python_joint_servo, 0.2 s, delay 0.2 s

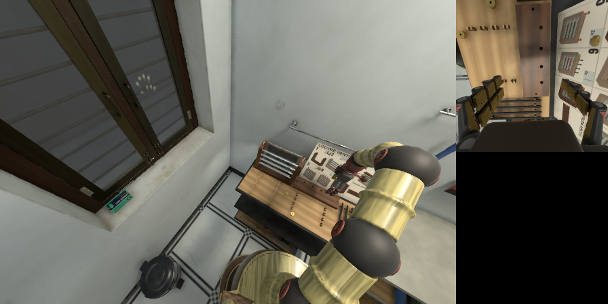R joints 29 45 14 78 0 43 -98, 636 -330 182, -1 0 -100, 93 -36 -1, 118. Torso joints 401. Base. Camera 56 204 1058, 62 14 -77, 22 -97 0
arm.servo_j([0.501, 0.793, 0.236, 1.363, 0.004, 0.751, -1.709])
arm.gripper.move(0.118)
torso.move(0.401)
base.move(0.000, 0.000, 0.000)

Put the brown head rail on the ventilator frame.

arm.servo_j([0.500, 0.951, 0.272, 1.265, -0.001, 0.645, -1.702])
